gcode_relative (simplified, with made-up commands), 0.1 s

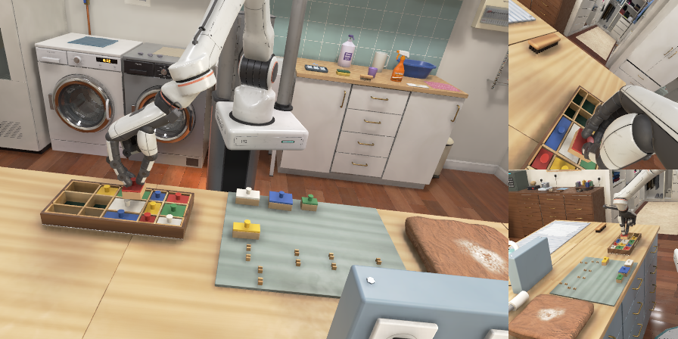R 480 -395 116, 2 2 -100, -26 -96 -2, 4, tips 21 53 176, 34 78 178, 9 78 177, -15 61 79, -31 59 72. Base. Camera 1259 -342 579, -84 26 -48, 23 96 12

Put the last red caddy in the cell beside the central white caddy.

G91 G1 X-3.1 Y-19.9 Z-1.2 A0.0 B-0.2 C-0.2 S0.0
